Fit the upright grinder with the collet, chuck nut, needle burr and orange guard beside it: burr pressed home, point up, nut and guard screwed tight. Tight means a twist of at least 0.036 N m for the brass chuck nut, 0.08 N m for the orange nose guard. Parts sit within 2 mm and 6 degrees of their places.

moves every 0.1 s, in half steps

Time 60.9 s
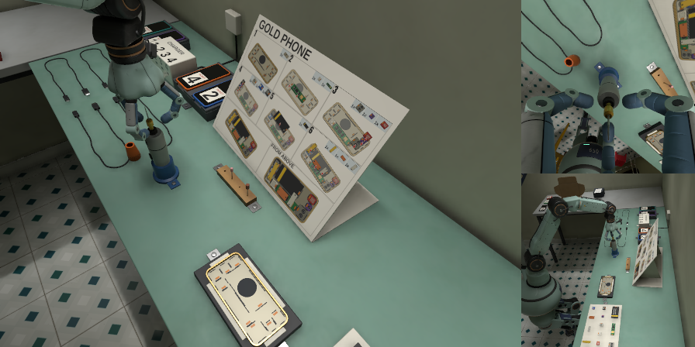C548 R446597373499600499582500443045t500469633i527515632m474515632e423504295

R500492500
R500482500
R500466500500498500500
R500452500500494500500
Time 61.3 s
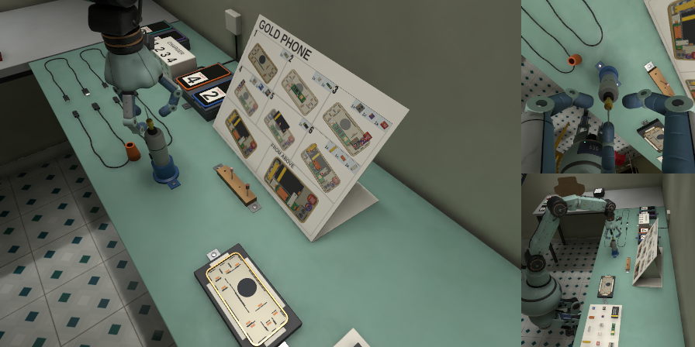C548 R446592373499600500583500444045t500469633i527515632m474515632e422503294

R497444501500480500500
R494444504500460500500
R481460511500434500500
R467476521500412500500
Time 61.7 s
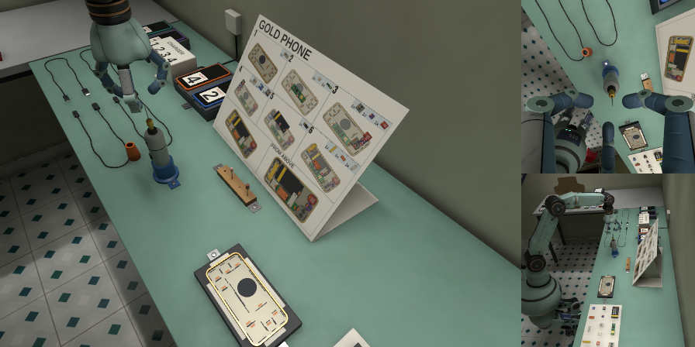C548 R443581374500600500598500479045t500469633i527515632m474515632e421502292

R451494531500400500500
R438508539499394502500
R435524541499392502500
R438540539500392500500
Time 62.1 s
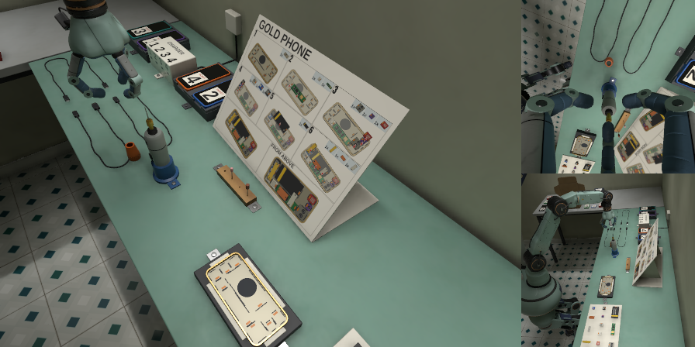C548 R430584383500600499584500555045t500469633i527515632m474515632e417505298

R452558530502392501500
R468574520501392503500
R484582510500394500500
R491586504500396500500
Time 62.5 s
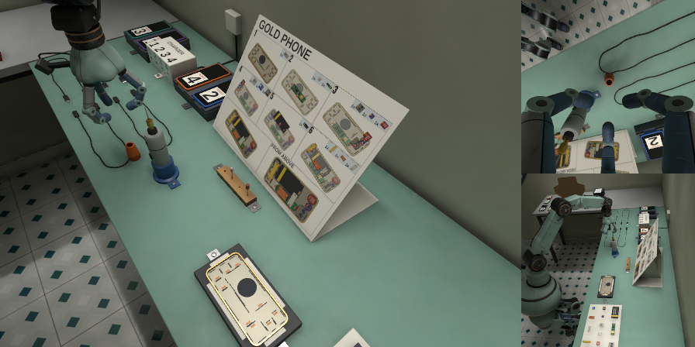C548 R424601386501600499519501598045t500469633i527515632m474515632e415511304

R497580501502414501500
R500574500502432501500
R501554498500456500500
R501538498500478500500
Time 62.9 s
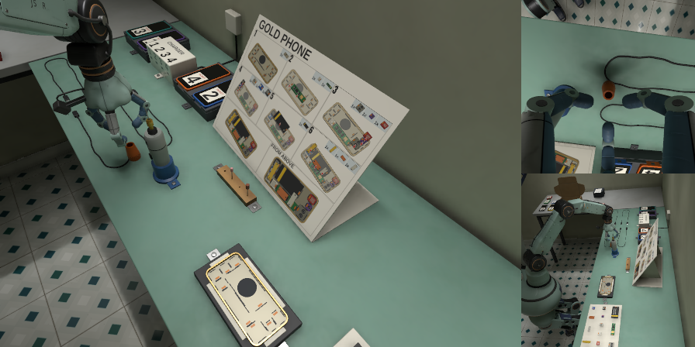C548 R424615386501600500475500597045t500469633i527515632m474515632e415515308

R500522500
hold
R500500500500500500500
hold
R500500500i498500500m501499500
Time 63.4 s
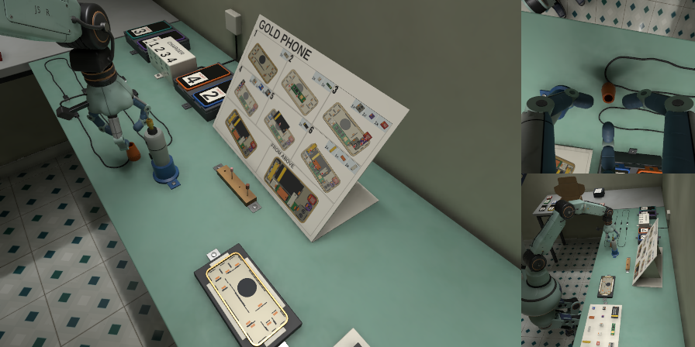C548 R424617386501600500473500596045t500469633i527515632m474515632e415516309

R500514500i498499499m502499499
R499536502t500499499i499500500m501500500
R499556502t500501499i497499499m503498499
R500566500t500505497i492496496m508495496
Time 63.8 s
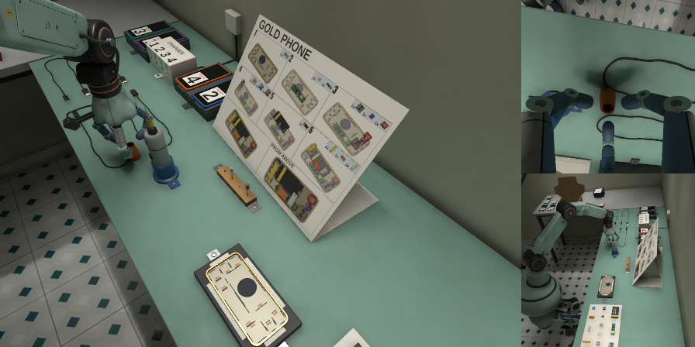C548 R424625387501600500473500596041t500470632i524514631m476514632e415519311

R501558498t500500501i500500501m500500501
R500540500t500501501
R500520500
hold
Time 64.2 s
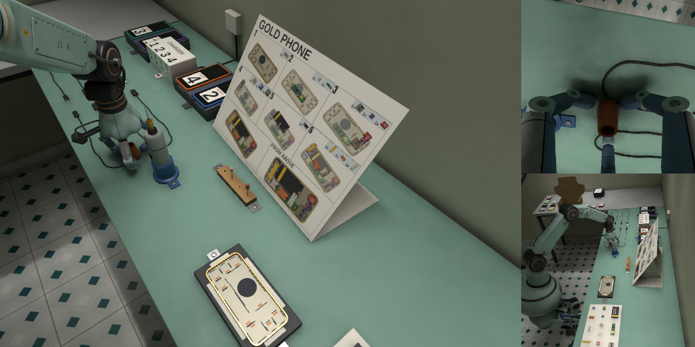C548 R424633387501600500473500596040t500471633i524514633m476514633e416523314

hold
R500500500t500503500i498499500m502499500
Rt500506500i496497500m504497500
Ri496497500m505497500
Rt500504500i496497500m505497500
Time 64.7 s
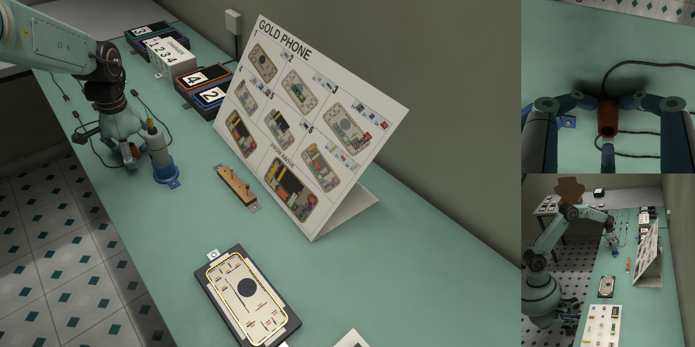C548 R424633387501600500473500596032t500477633i521512633m479512633e416523314

Rt500503500i495498500m505497500
Ri495498500m505497500
Rt500501500i499500500m501500500
Rt500500499i497498498m503498498
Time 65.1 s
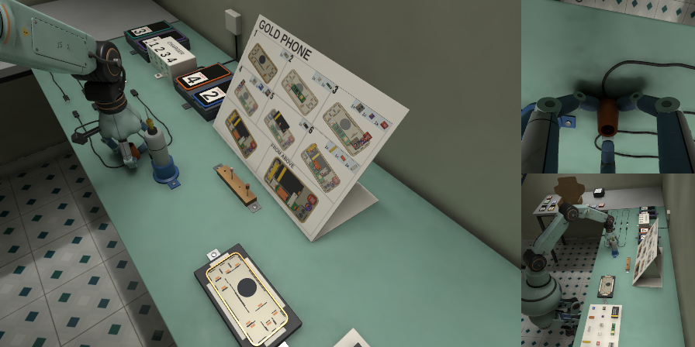C548 R424633387501600500473500596026t500479633i518511633m482510634e416523314

Rt500503497i494496495m507496495
Rt500505496i491495494m510495493
Rm509496494
Rm508496495
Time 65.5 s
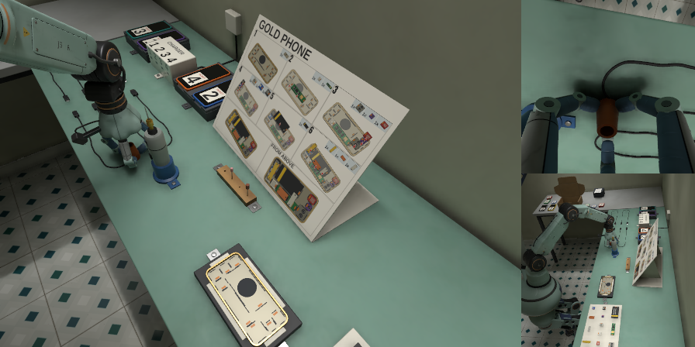C548 R424633387501600500473500596024t500479631i517509632m483509632e416523314

hold
hold
R500488500
R500474500
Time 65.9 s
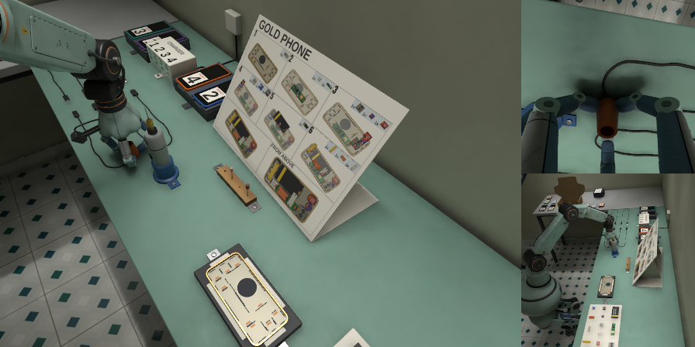C548 R424631387501600500473500596024t500479631i517509631m483509632e416523313

R500458500500498500500
R500444500500492500500
R499430502500474500500
R500420500500454500500
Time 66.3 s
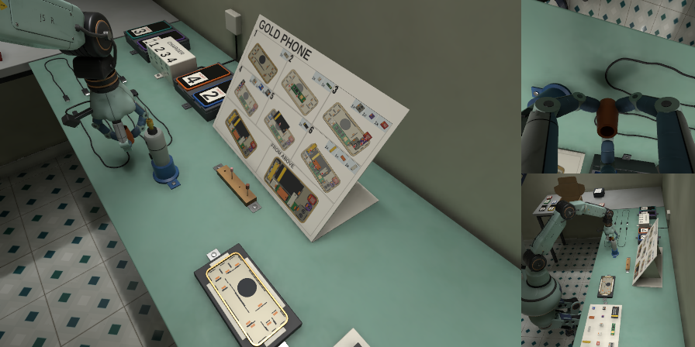C548 R424618387501600501460500592024t500479631i517509631m483509632e415518310

R500418500500430500500
R500416500497412501500
R500416500497402501500
R503416499500396500500
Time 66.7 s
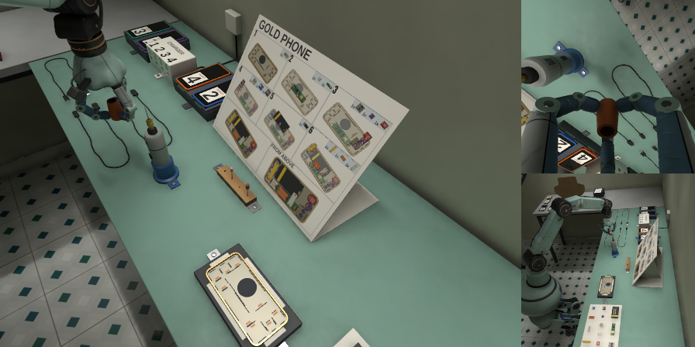C548 R424600387500600500412500547024t500479631i517509631m483509632e415511304

R510420494500396500500
R519422489500394500500i493495496
R532434480500396500500
R546446471499396502500
